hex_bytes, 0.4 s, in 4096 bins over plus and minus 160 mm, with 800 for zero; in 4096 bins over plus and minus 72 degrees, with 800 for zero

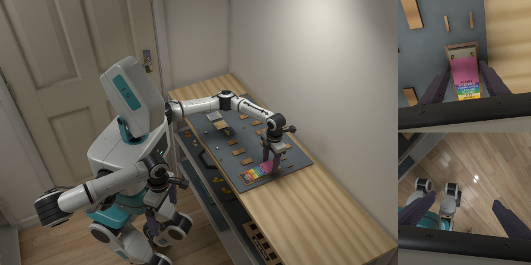R -156 1059 732, 0 100 0, -39 0 -92, 128. L 281 1260 1140, 0 100 0, 42 0 -91, 65. Base. Camera 1308, -2 68 74, 100 3 0

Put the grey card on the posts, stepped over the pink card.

8008008008008008000007A75C26558008008007DA800800800
